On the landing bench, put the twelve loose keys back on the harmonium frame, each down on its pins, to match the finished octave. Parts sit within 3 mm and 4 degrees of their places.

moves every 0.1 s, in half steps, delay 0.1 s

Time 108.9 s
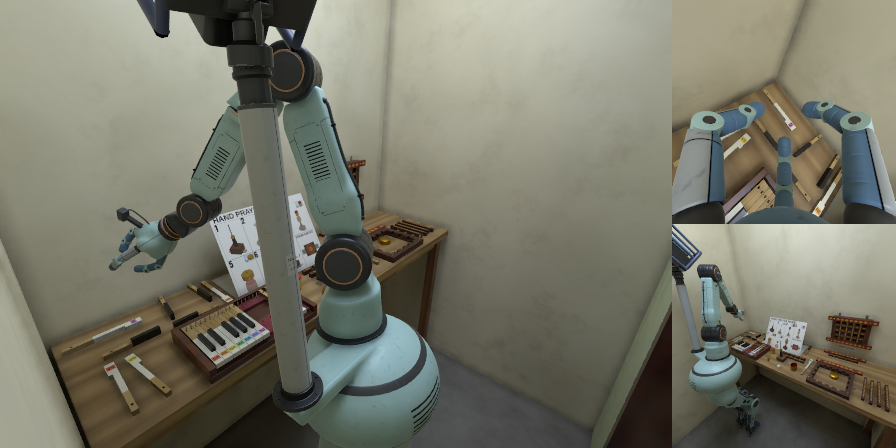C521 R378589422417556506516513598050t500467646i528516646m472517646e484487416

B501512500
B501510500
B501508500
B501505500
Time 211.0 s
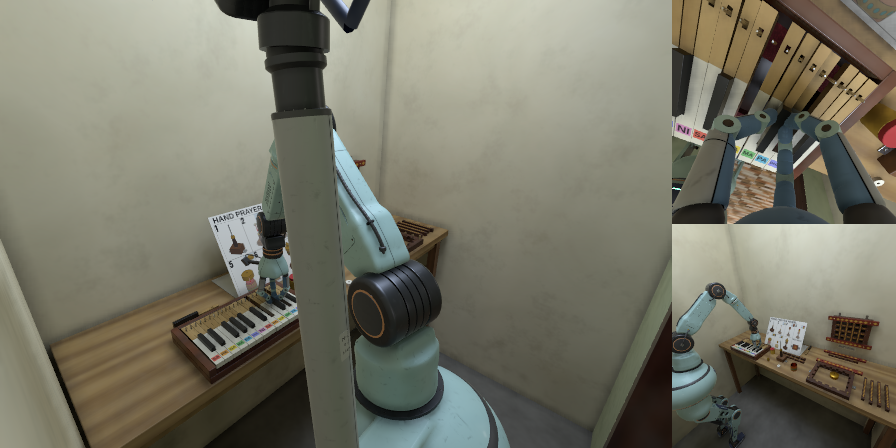C521 R457643464495600500567503574004t500484646i505505645m495505645e490512420

Rt500498500i502501500m498501500
R500500500t500496500i503502500m497502500
R498500499t500490499i513507500m488506500
R498498499t500480499i520510500m481510501
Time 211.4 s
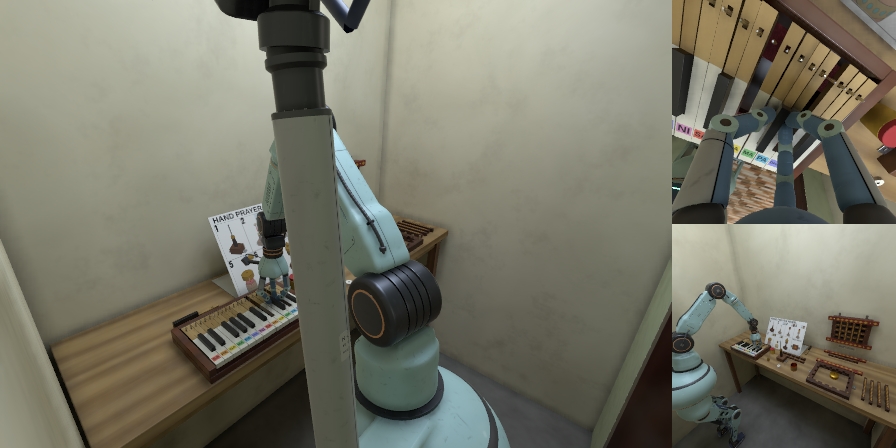C521 R457643464495600500567503574011t500480647i508507646m492507645e490512420

R500494500t500485499i519509500m482509501
R500490500t500495500
R500486500m494502500
R500484500i502501501
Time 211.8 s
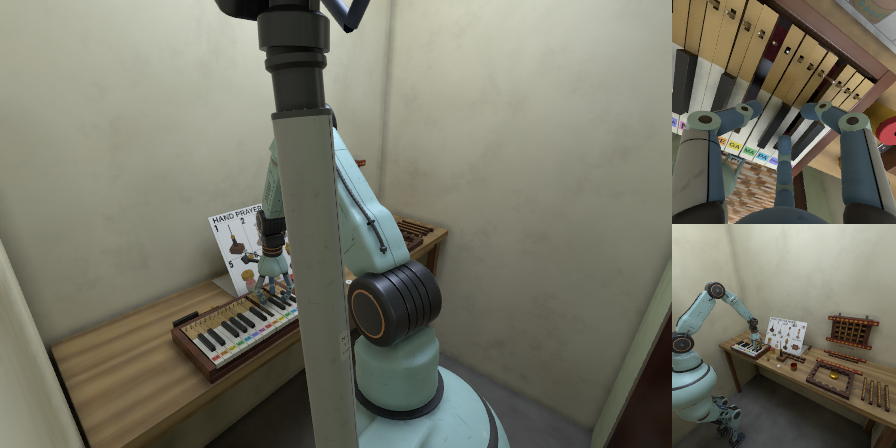C521 R457641464495600500567503574049t500465646i527516646m474516646e490512419

R500484500
R500488500
R500494500
hold
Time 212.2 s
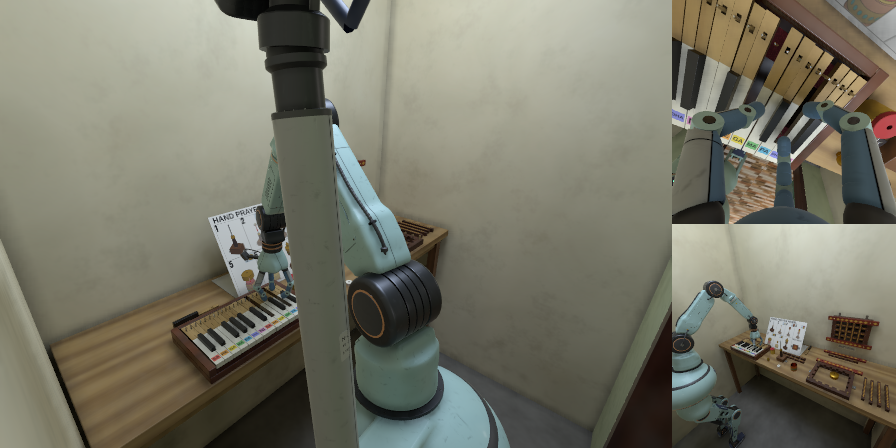C521 R457638464495600500567503574049t500467646i528517647m472516646e491510418

hold
R500496506504498501500
R498490514511498505500
R497480526520498509500
R497468536527496513500
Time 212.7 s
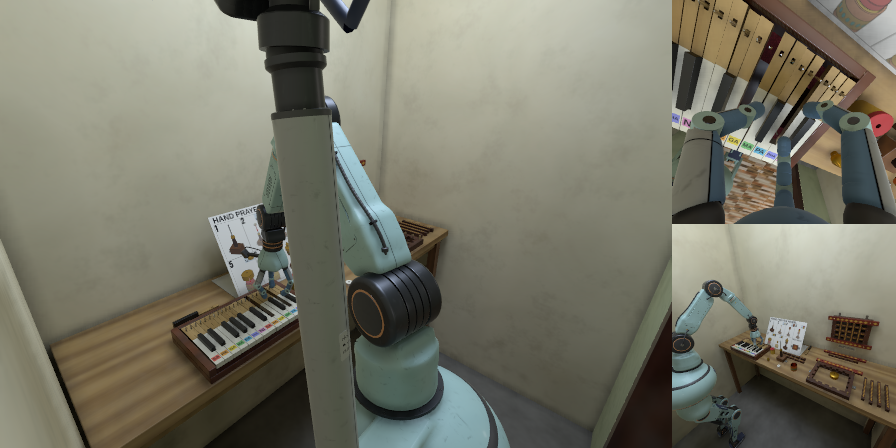C521 R456637466493600506566501575049t500467646i528517647m472516646e492509417

R496452547537496516500
R494436554544494520500
R492422554548492521500
R494414548548494521500
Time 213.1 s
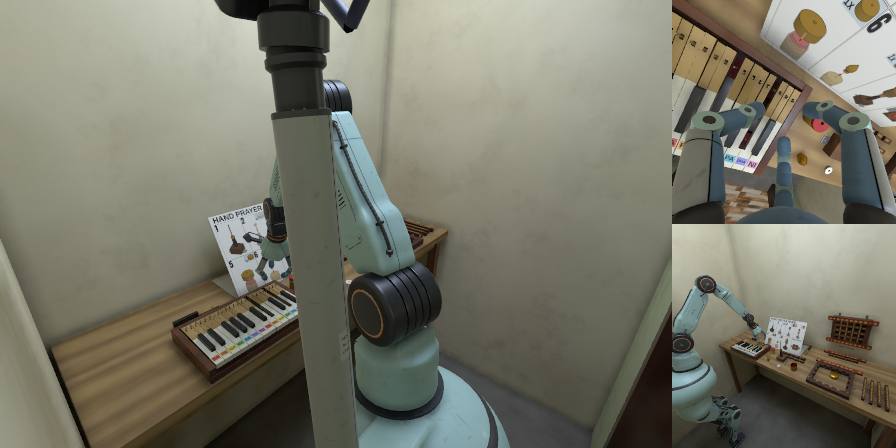C521 R455624478479592533564487576049t500467646i528517647m472516646e497502411

R497404545550494521500
R502396540550494521500
R504400532545494518500
R503416521536494514500
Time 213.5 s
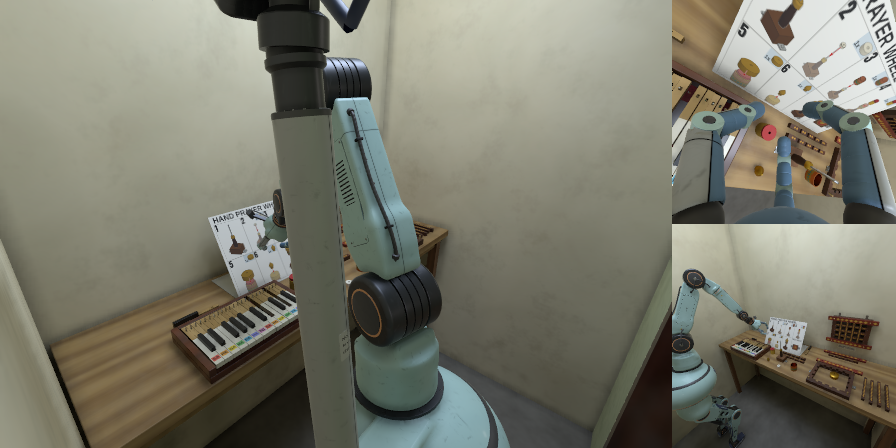C521 R454602488464569562564470571049t500467646i528517647m472516646e505494401

R503440513527496509500
R502464507515498506500
R501484504507500504500
R499496502
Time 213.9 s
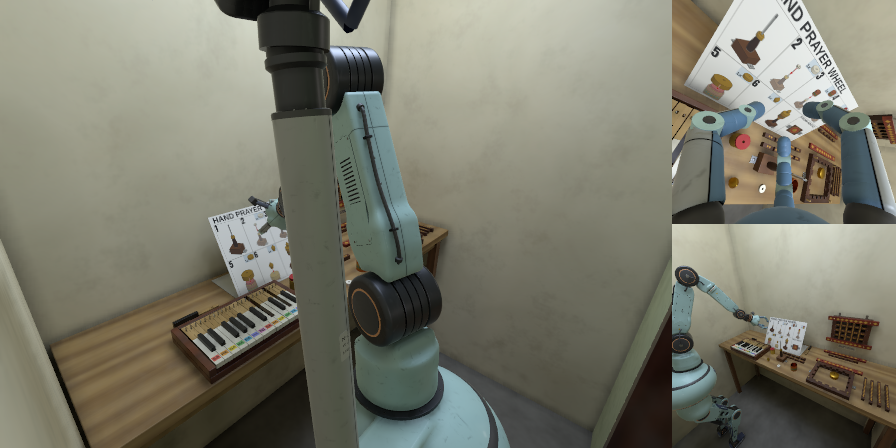C521 R455589491458556572564462567049t500467646i528517647m472516646e509490395

hold
hold
hold
B501498500
B502494500
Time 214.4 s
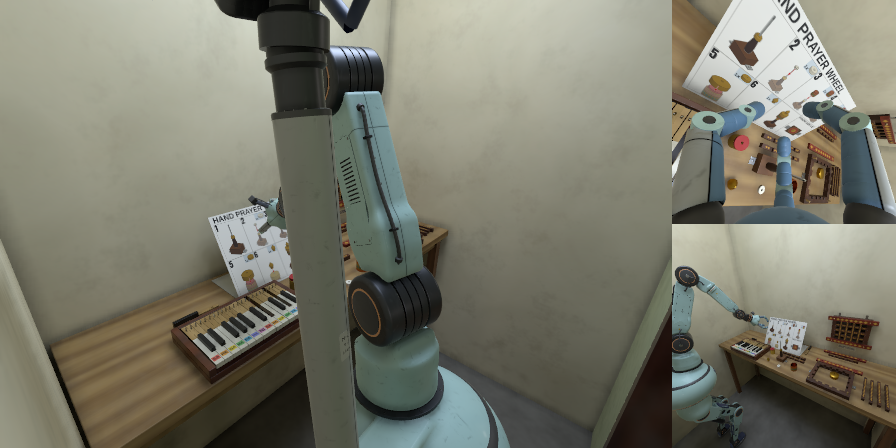C521 R455589491458555572565462566049t500467646i528517647m472516646e509490395

B504490500
B505487500
B506483500
B508480500
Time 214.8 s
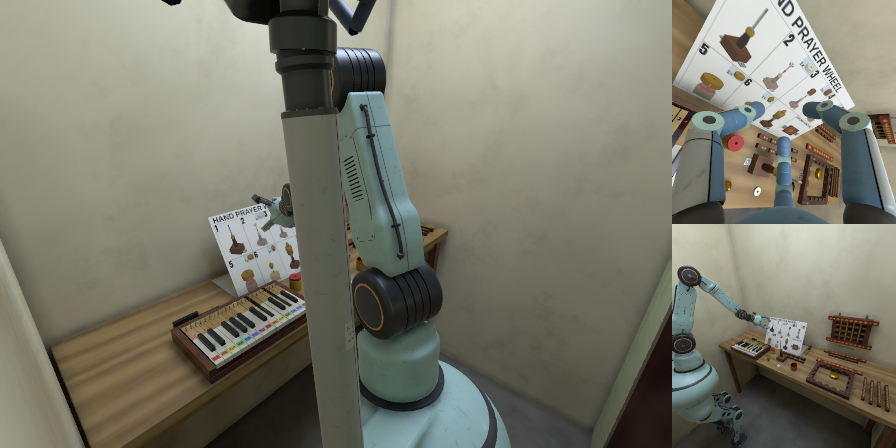C521 R456590495458555572565462566049t500467646i528517647m472516646e510490399

B509477500
B510474500
B511471500
B513468500
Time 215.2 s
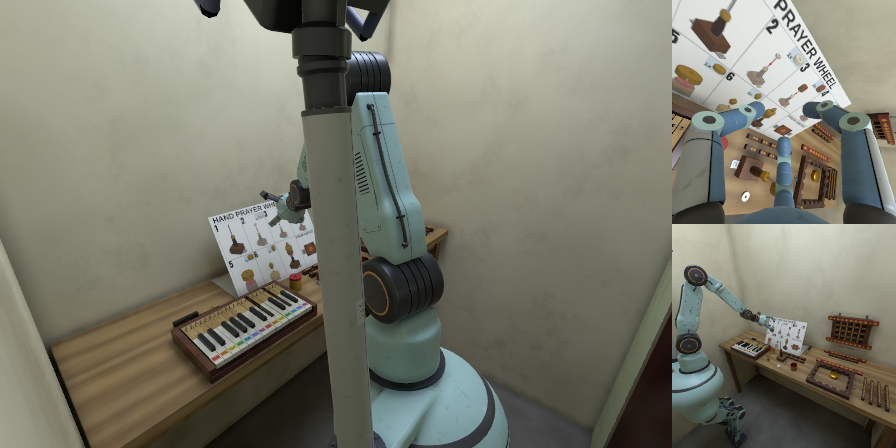C521 R460589506458555572565462566049t500467646i528517647m472516646e514490409

B513467500
B514465500
B514464500
B514462500
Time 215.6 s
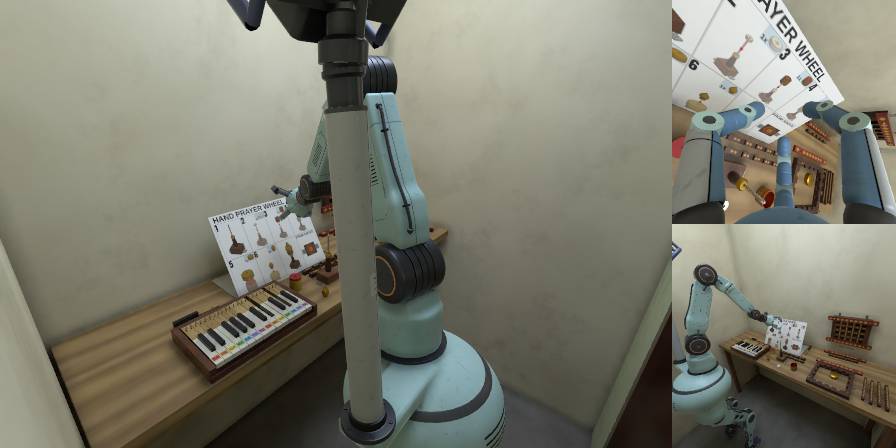C521 R466589521458555572565462566049t500467646i528517647m472516646e519490424

B514462500
B515462500
B515463500
B515462500
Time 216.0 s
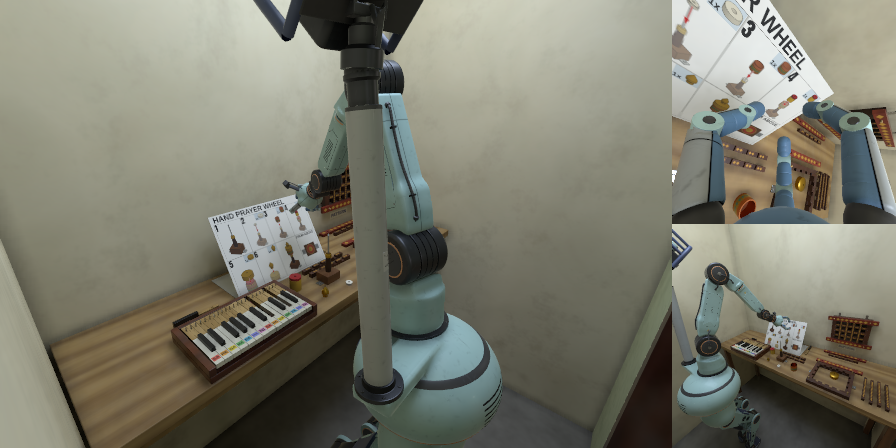C521 R472589538458555572565462566049t500467646i528517647m472516646e526490441

B514464500
B513466500
B512468500
B512469500
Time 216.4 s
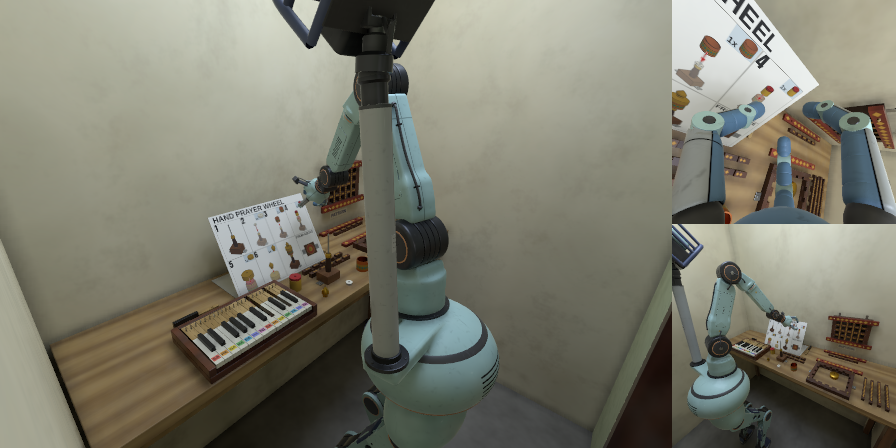C521 R478590554458555572565462566049t500467646i528517647m472516646e531490457

B511471500
B510475500
B509478500
B507481500
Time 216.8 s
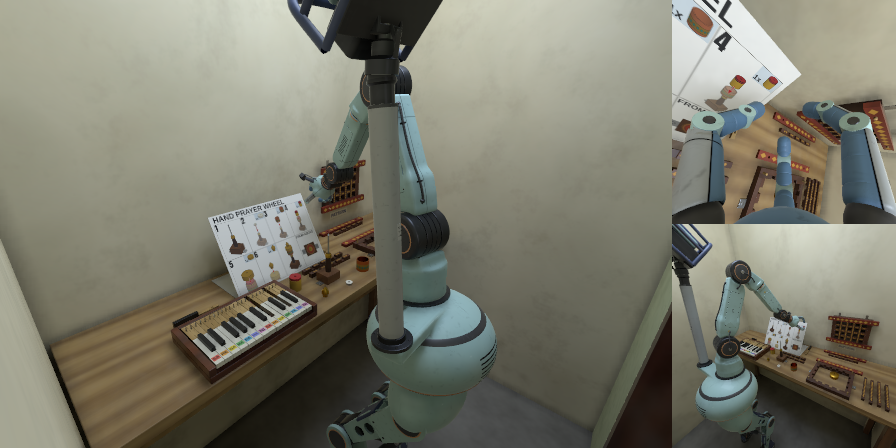C521 R482590567458555572565462566049t500467646i528517647m472516646e536490470

B506484500
B505488500
B503492500
hold
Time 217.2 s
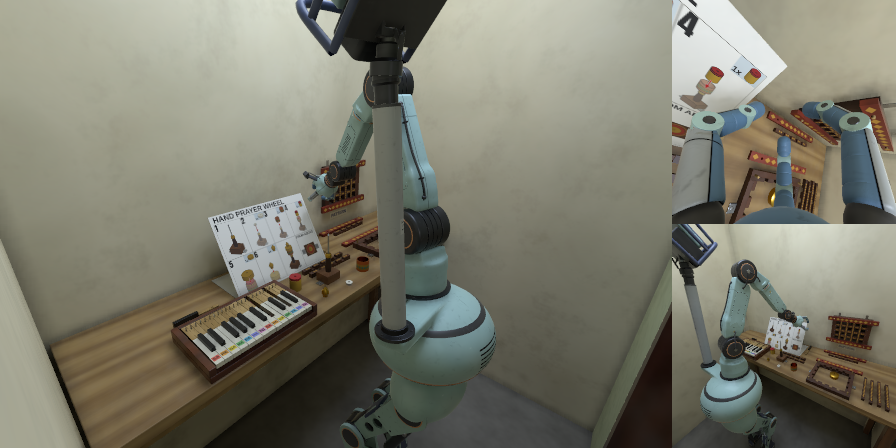C521 R485590573458555572565462566049t500467646i528517647m472516646e539490477

hold
hold
hold
hold
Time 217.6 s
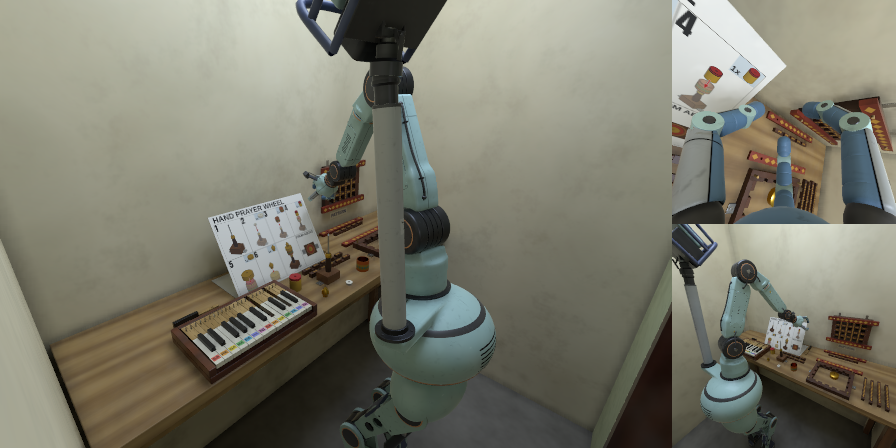C521 R485589573458555572565462566049t500467646i528517647m472516646e539490477

R510506509499502498500
R522514518498504493500
R541528533495506488500
R562540547492508483500
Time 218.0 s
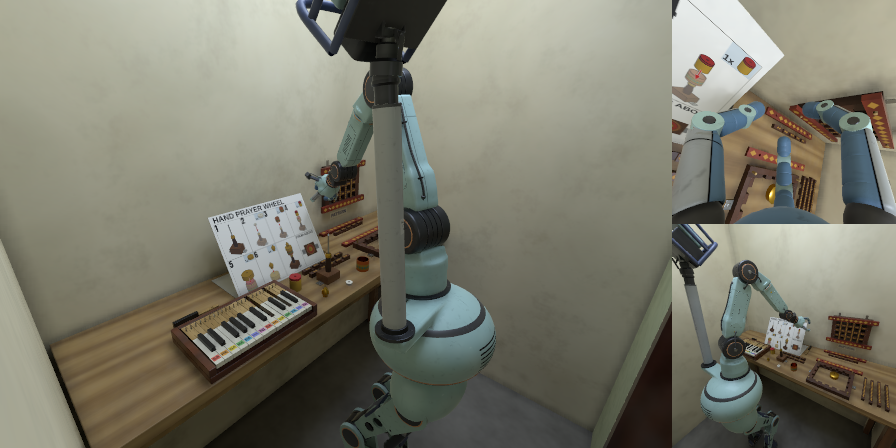C521 R488592576462557572565461565049t500467646i528517647m472516646e539491479

R578554558487510478500
R586564566482512475500
R584576567475510477500
R573584561470510480500
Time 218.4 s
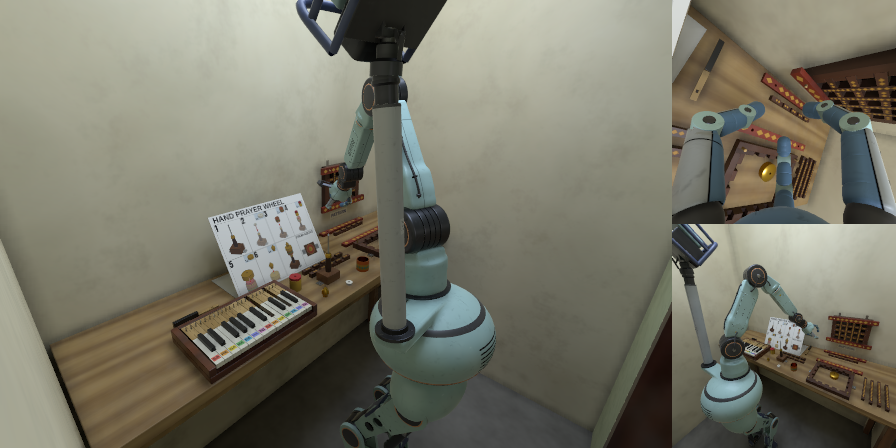C521 R505605589477571567563458566049t500467646i528517647m472516646e539496490

R547588550463508484500
R514586535459506489500
R473580516460504496500
R445570498461502498500
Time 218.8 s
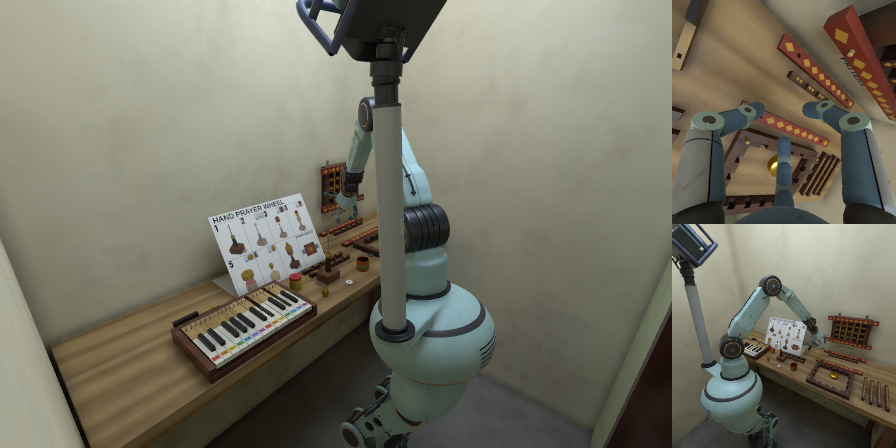C521 R512625598488588545562471573049t500467646i528517647m472516646e537508507

R424560484461502500500
R413548477464500503500
R410542472467500502500
R414534471471498501500
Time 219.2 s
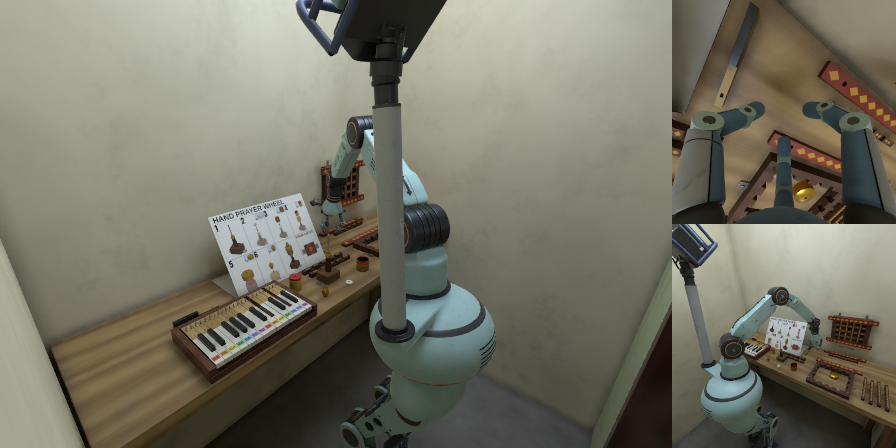C521 R495637593488598518563493578049t500467646i528517647m472516646e529522517

R426526474475498502500
R443518479481498501500
R462512486487498501500
R477506492494500500500
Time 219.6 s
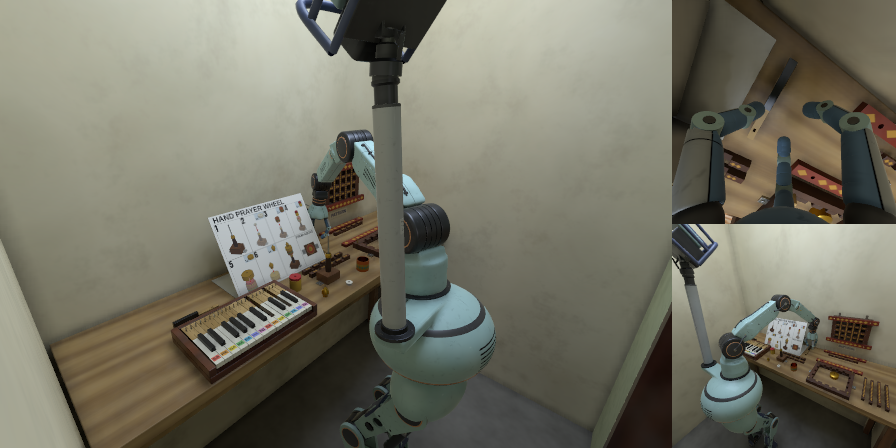C521 R480643588488599501562507579049t500467646i528517647m472516646e521534521

R491502496
hold
hold
hold
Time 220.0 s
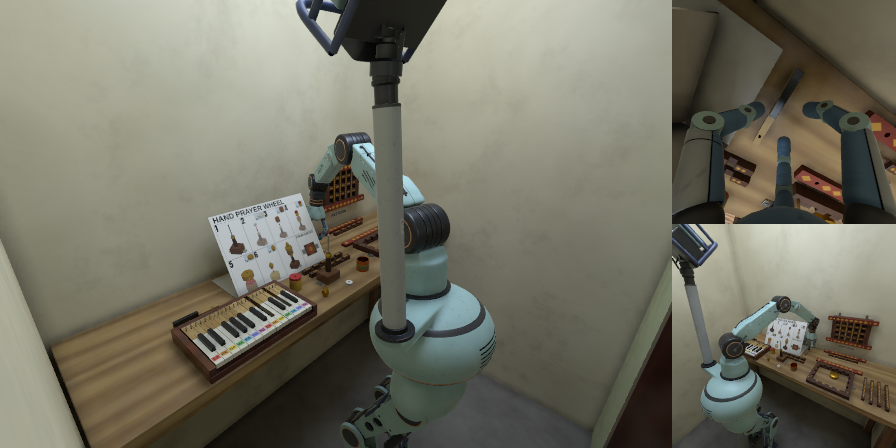C521 R478643587488599499562508578049t500467646i528517647m472516646e520536521

hold
R496514499498500499500t500504500i495497499m503498500
R493526496
R493532496t500504501i495497500m503498501
R495530497t500504500i496497500m503498500
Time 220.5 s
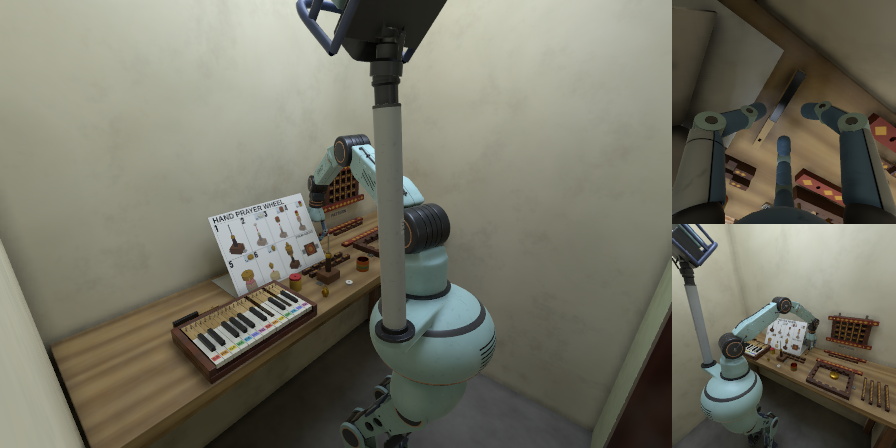C521 R477646586488599498562509578044t500470646i525515646m474515646e519538522

R497522497t500505500i497497500m504498500
R498514499t500506500i496497500m505498500
R500508500t500505500i496498500m504498500
Rt500505500i496498500m504498500
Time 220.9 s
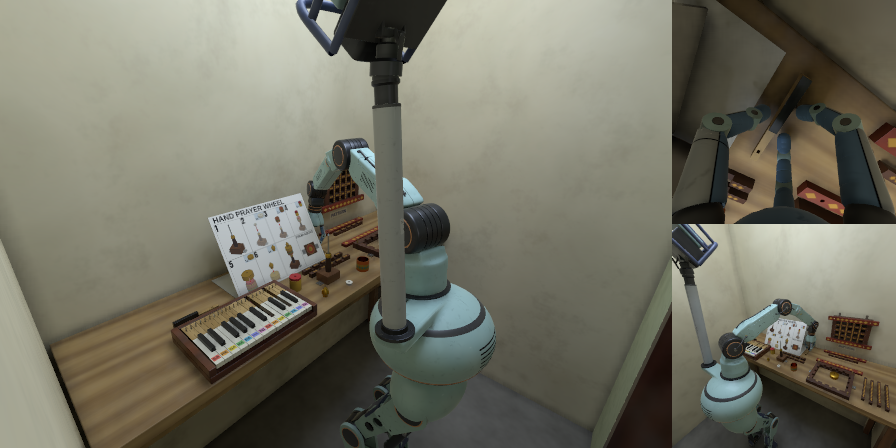C521 R477651586488599498562509578035t500474647i521512646m477513646e518541523

R500500500t500505500i496498500m504497500
Rt500505500i496498500m504497500
Rt500505500i496498500m504497500
Rt500505500i496498500m504498500
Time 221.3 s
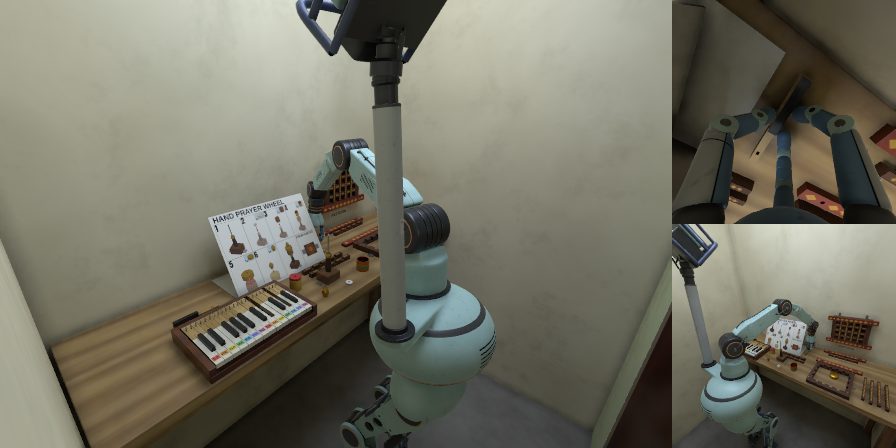C521 R477651586488599498562509578023t500481647i516509647m482510647e518541523

Rt500505500i496497500m504498500
Rt500500499i500499500m505497500
Rt500499499
Rm505496499
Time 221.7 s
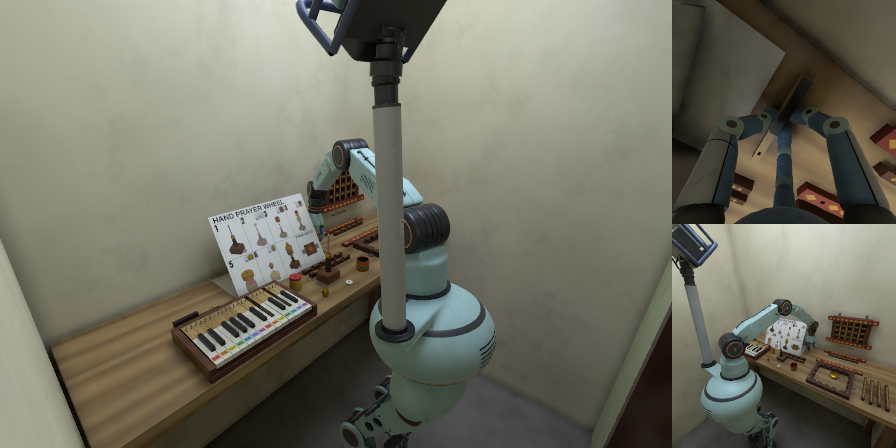C521 R477651586488599498562509578016t500484647i513509647m486509647e518541523

R500498500m505496500
R500494500t500505498i494496497m506496497
R502486501t500516493i482489489m516490489
R504480501t500524486i472484479m525484478
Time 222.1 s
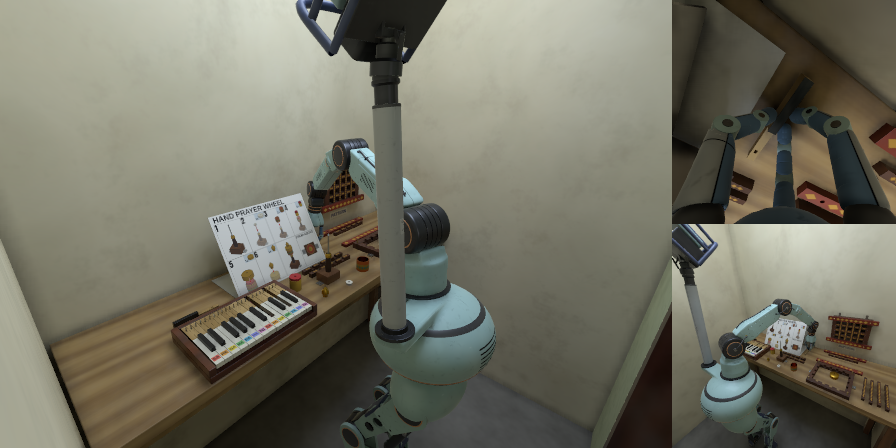C521 R477651586488599498562509578014t500482647i513508647m491506647e518541523

R504478501t500527483i475484480m525482477
R502480501i476484479m525482477
R500488500t500525485
hold
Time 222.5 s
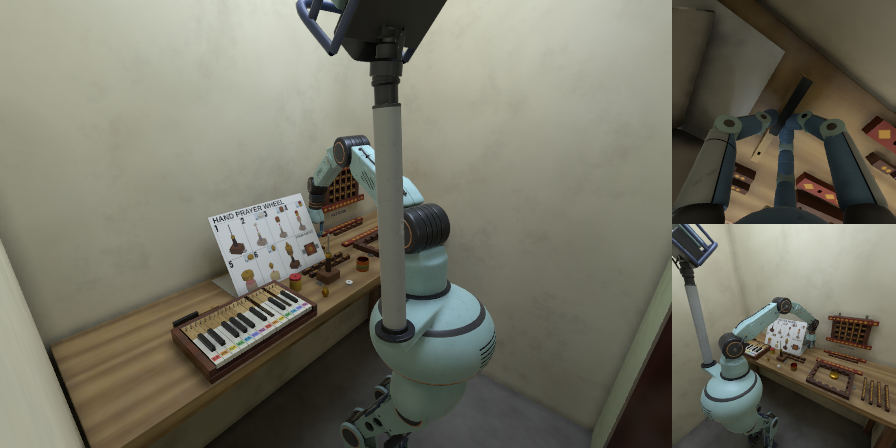C521 R477647586488599498562509578005t500485646i506506643m496506644e519538522

hold
R511494505502500501500
R524484510504500499500
R543470516511496499500
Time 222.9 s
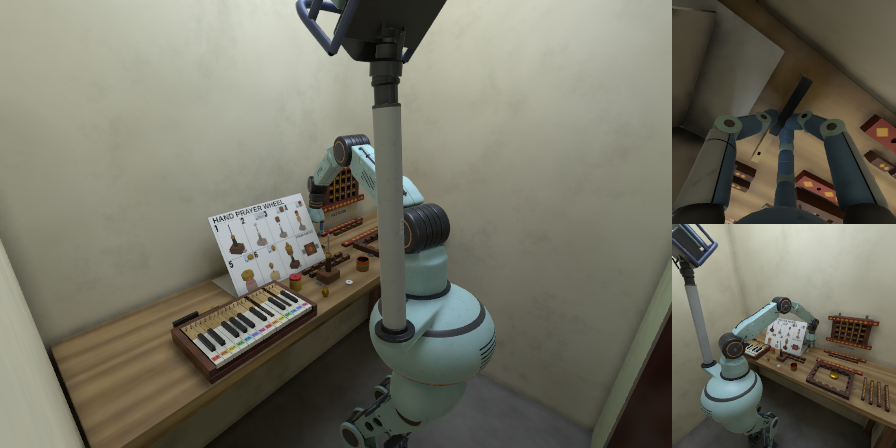C521 R478645586488599499562508578005t500485646i506506643m496506644e520537522

R559454520516490500500
R571432514523482500500
R573414505530474497500
R560404485532464496500
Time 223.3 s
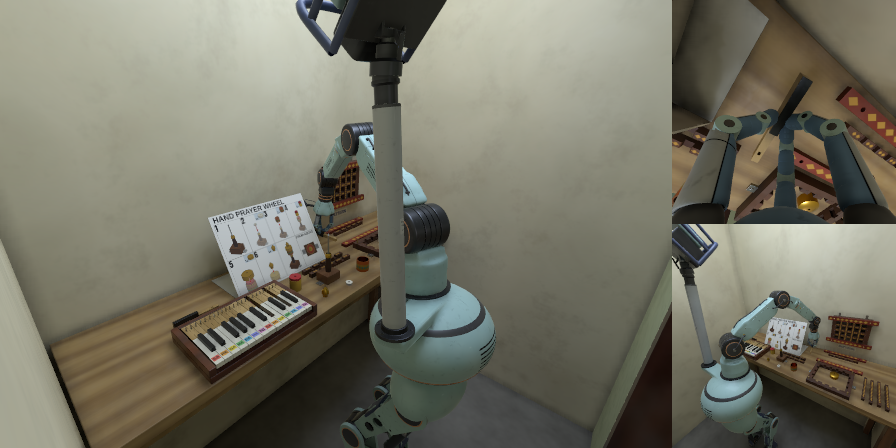C521 R490635590488599510556499583005t500485646i506506643m496506644e526525518

R539404463533454494500
R515410442531448492500
R496420427530446489500
R481434414526442488500
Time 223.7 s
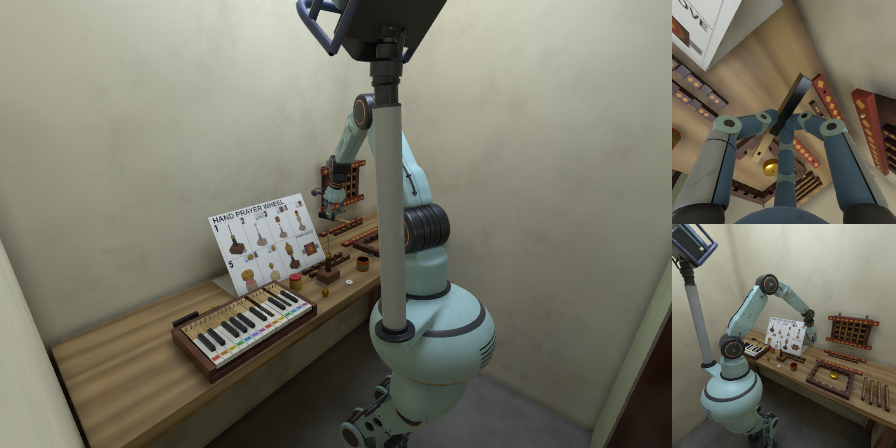C521 R499615584485594530526474593005t500485646i506506643m496506644e534504500

R469448405522442487500
R460462399518440488500
R456474393514440487500
R454486393512442487500
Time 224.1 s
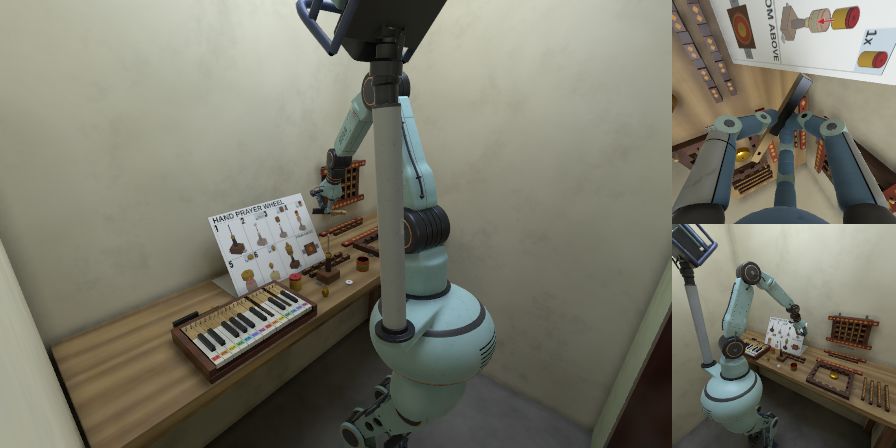C521 R493602564477589540482456588005t500485646i506506643m496506644e539491480

R452496392508442486500
R450504392504444486500
R448512391502442486500
R448520391500442484500
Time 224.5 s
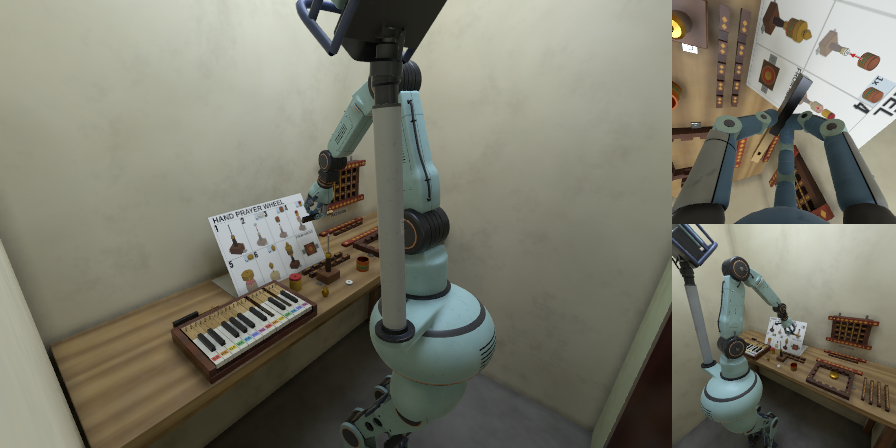C521 R483601540470589535443454568005t500485646i506506643m496506644e542487468

R449526394498444483500
R449532394496444482500
R451534394497442481500
R451538396497442479500
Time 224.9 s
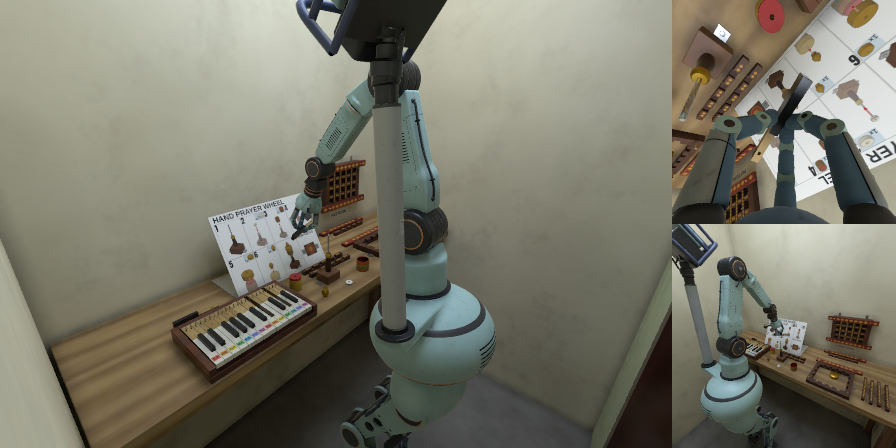C521 R472606516469592523415463536005t500485646i506506643m496506644e540487465

R450542398495442478500
R452546399495442478500
R456550401497444479500
R456554400499444479500
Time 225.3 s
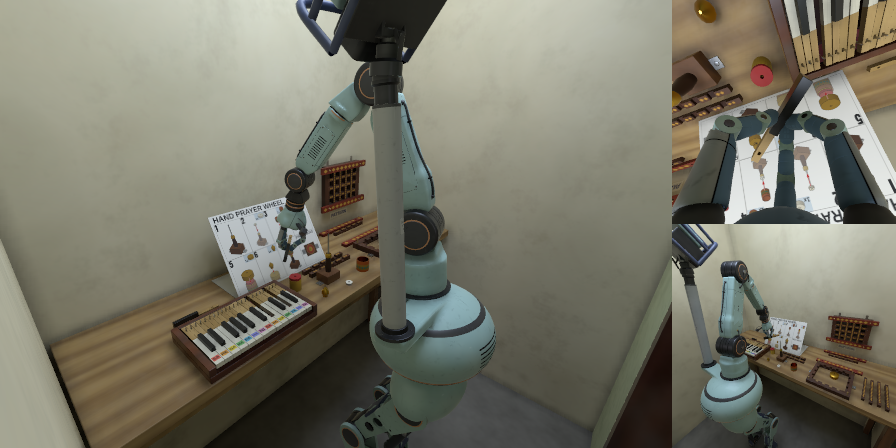C521 R463615493478597511403478495005t500485646i506506643m496506644e530490465

R457554402501444480500
R459556403503444480500
R463558405503446482500
R470552418502452486500
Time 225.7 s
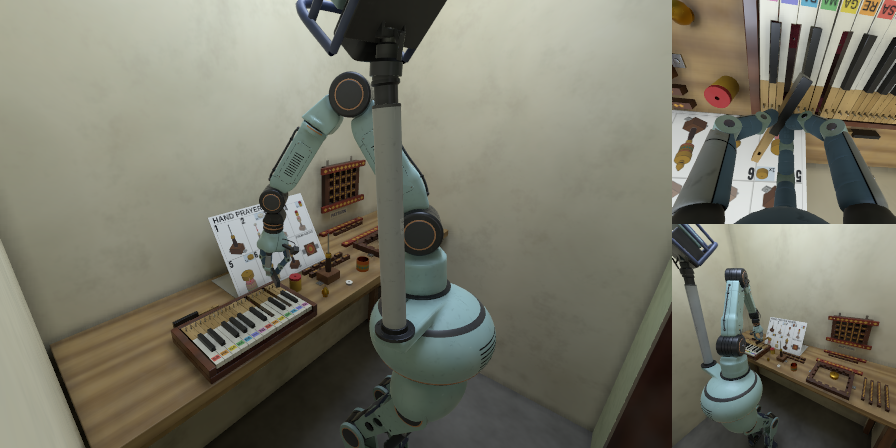C521 R454627471490599506411494454005t500485646i506506643m496506644e513497462

R478542434501462490500
R487530453502474492500
R493518471501484496500
R497508487
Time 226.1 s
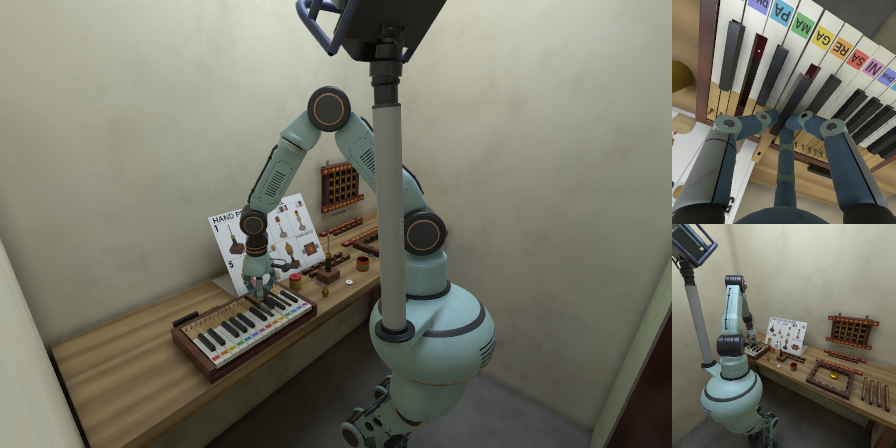C521 R449637455498600507429503430005t500485646i506506643m496506644e501505456

hold
hold
R499500502500500500500
hold
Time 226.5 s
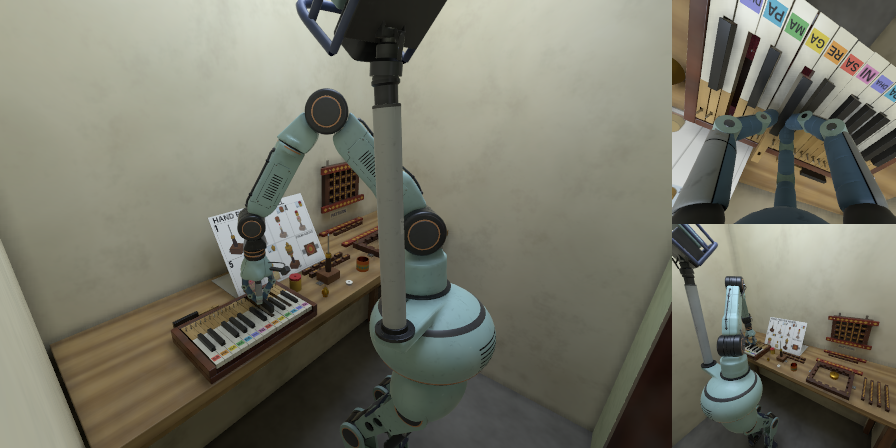C521 R448638454498600506431503428005t500485646i506506643m496506644e500505455

hold
hold
R503500497498500499500
R504502493
R502502492498500501500
